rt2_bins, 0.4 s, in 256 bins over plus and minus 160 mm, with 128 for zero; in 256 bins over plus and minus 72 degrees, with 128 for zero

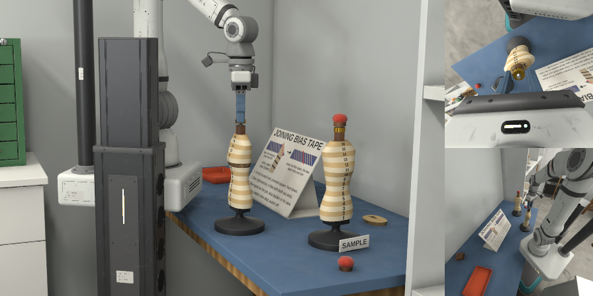R -81 -279 300, 0 0 -100, 98 20 -1, 34. Base. Camera -1707 -550 495, 97 19 -17, 19 -98 1

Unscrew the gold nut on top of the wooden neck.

0 129 128 128 128 128 37 177 128 128 128
